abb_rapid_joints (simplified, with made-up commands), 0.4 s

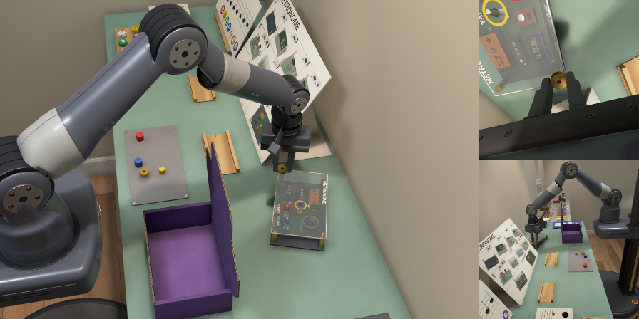R joints -17 64 61 0 54 123, 612 168 68, 2 0 -100, -96 28 -1, 22. Torso joints 566. Base. Camera 290 -728 1054, 16 68 -71, 98 -21 3
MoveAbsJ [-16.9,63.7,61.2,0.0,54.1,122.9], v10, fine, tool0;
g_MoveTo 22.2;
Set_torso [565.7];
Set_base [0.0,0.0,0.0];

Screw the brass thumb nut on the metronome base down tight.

MoveAbsJ [-16.8,63.4,61.7,0.4,53.4,122.9], v10, fine, tool0;
g_MoveTo 37.5;
Set_base [0.1,0.0,0.0];
